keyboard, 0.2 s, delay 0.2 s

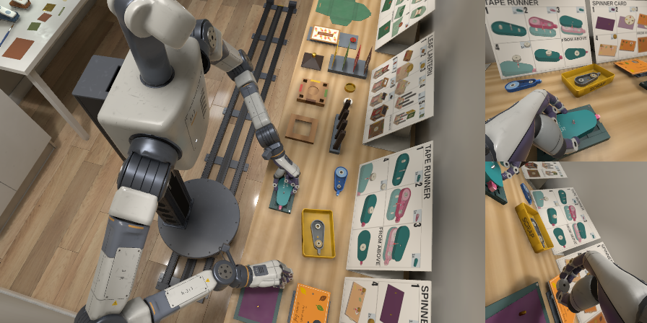R 118 1062 119, 51 82 -26, 83 -40 38, 20, tips 15 29 124, 24 64 125, 6 65 125, -10 42 56, -22 42 51. L 155 1108 444, -14 82 -55, -96 2 27, 31, tips 17 -15 124, 15 -77 125, 6 -45 63, -10 -43 56, -22 -41 51. Base. Camera 1942, 0 89 45, 100 0 0

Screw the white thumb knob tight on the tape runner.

R> x15 L> thumb -1 12 2 index 0 -11 1
